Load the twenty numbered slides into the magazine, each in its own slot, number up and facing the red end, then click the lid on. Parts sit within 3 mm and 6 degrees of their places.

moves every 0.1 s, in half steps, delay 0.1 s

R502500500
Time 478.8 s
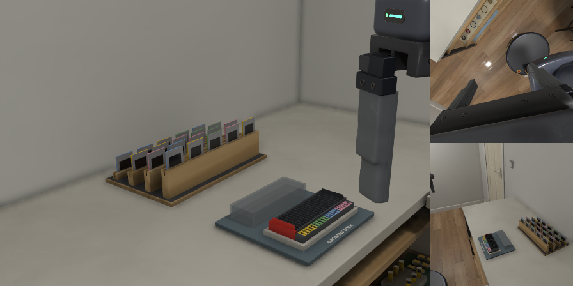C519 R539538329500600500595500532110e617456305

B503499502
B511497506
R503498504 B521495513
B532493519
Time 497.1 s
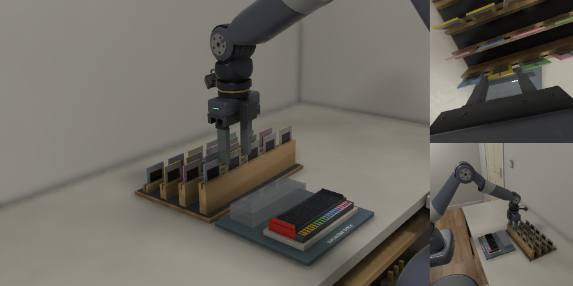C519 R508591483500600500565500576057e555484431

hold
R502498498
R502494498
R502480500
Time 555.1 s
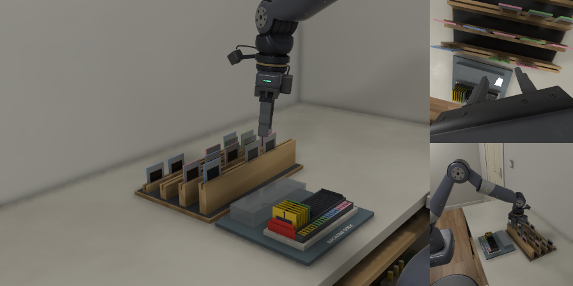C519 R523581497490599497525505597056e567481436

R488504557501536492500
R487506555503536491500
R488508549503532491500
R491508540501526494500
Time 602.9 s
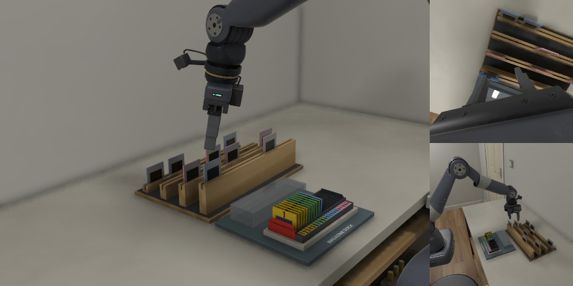C519 R494581481481598508512494599056e556480425

R439508533499534508500
R441510533501534508500
R441514535501536508500
R441518533500534510500
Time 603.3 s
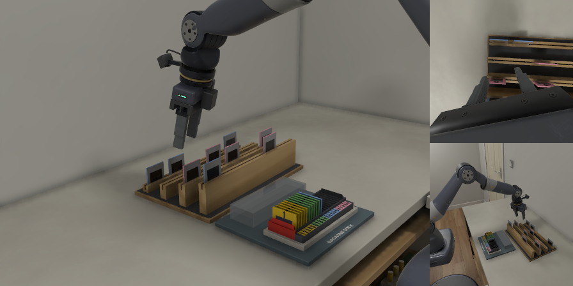C519 R482583488478597512535496593056e548488430

R445524532499532508500
R452528529501528508500
R465528520501522506500
R480526512501512504500
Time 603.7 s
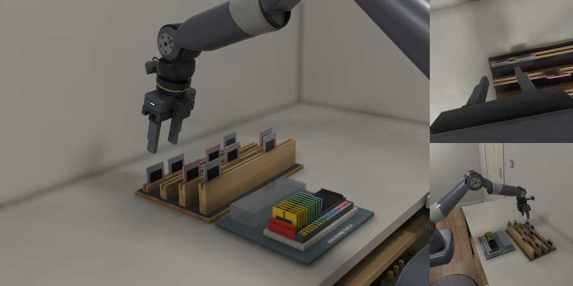C519 R468589496477595518560499580056e541500433

R491520506500506502500
hold
R502500500
hold
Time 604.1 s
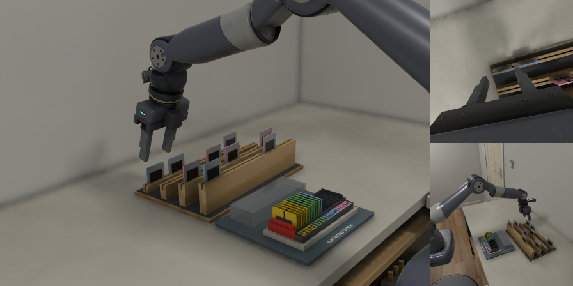C519 R465593498476595520565500576056e538505435

hold
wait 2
R504496499
hold
hold
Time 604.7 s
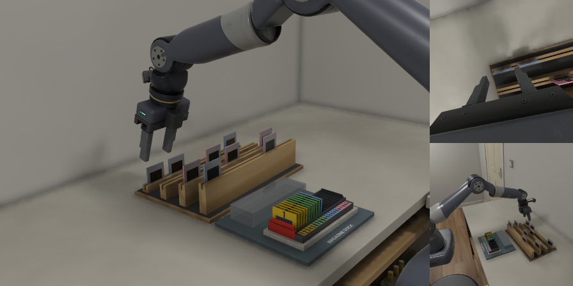C519 R465593498476595520565500576056e538505435

hold
R502514500
R504532499
R504542499
R502540500
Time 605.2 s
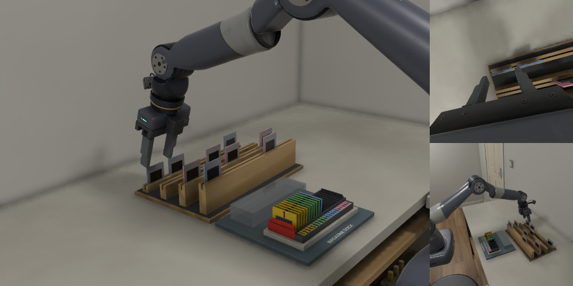C519 R465598498476595520565500576056e538506435

R502526500
R502512498
hold
hold
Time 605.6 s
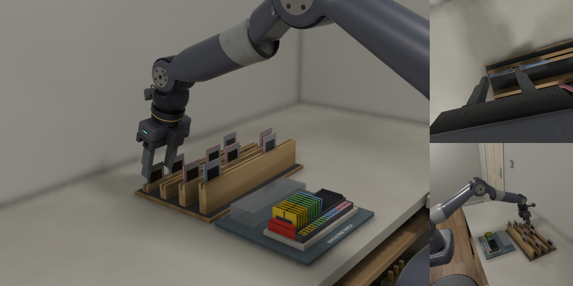C519 R465603498476595520565500576056e536509436

R502498500500500500488
hold
hold
hold
hold
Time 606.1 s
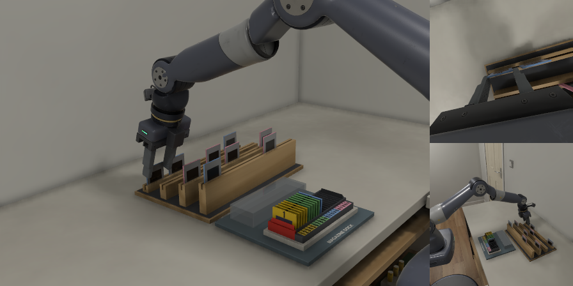C519 R465603498476595520565500576049e536509436

R504494499
R504488499
R502474500
R504458499
R513438494500494500500
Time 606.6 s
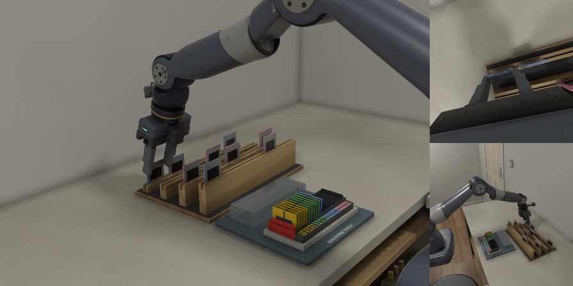C519 R465601498476595520565500576049e537508436

R524426488500488500500
R541422480500478500500
R556432472500470500500
R563446466500466500500
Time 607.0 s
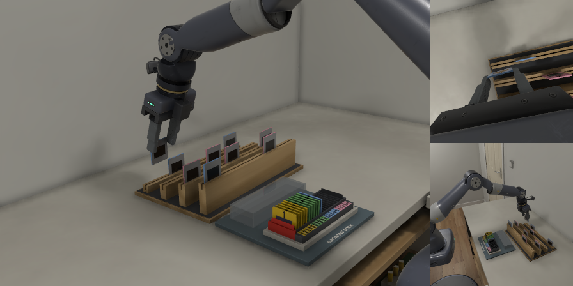C519 R468588496475595519560500580049e543496433

R565458466500464500500
R565468466498464500500
R567476466498464500500
R567482466500462498500
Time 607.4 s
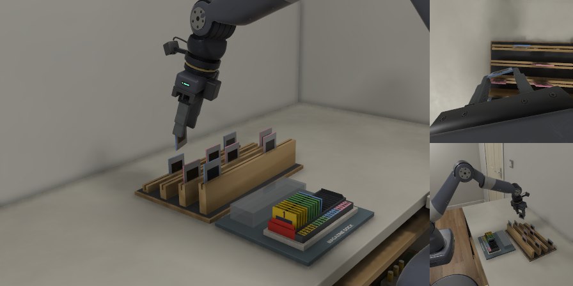C519 R482577489471595512537499593049e554482428

R565486466500464498500
R567488464498464500500
R567492466498464500500
R565496466500464500500
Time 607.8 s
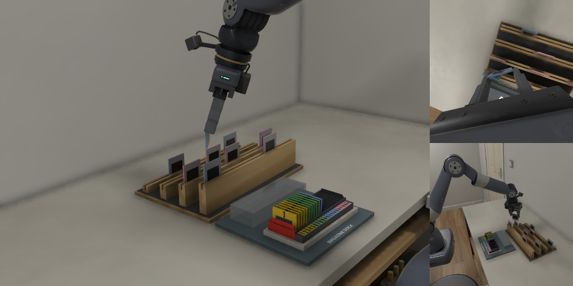C519 R497574481469595502507500600049e563474424

R567498466500464500500
R569500465500464500500
R567502466500464498500
R567506466500464498500
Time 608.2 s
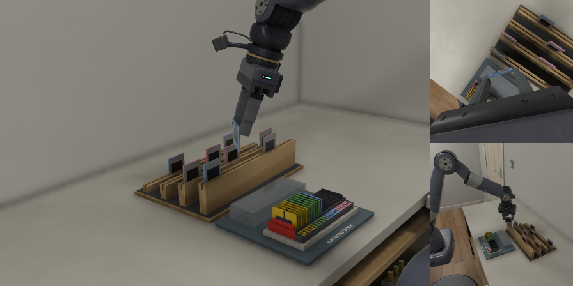C519 R512573473469595494480499598049e571469421

R567510466500464500500
R567514466500464500500
R567518466500464498500
R567522466500464498500
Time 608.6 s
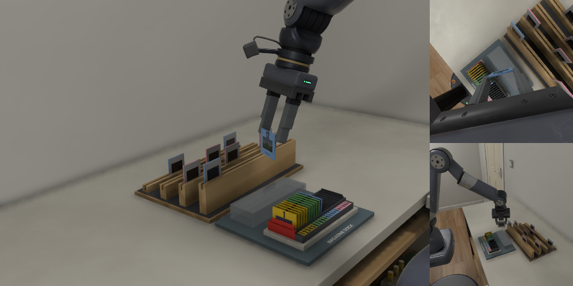C519 R526576466472595486455499589049e577466418

R567528468500464500500
R558538471500468500500
R547542477500474500500
R530538485500484500500
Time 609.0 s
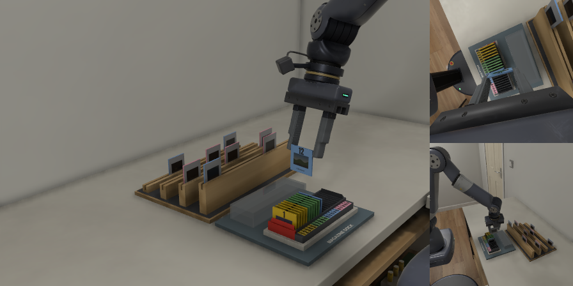C519 R540582459476595480433499574049e580466419

R515530493
R506516497500498498500
R502506500
hold
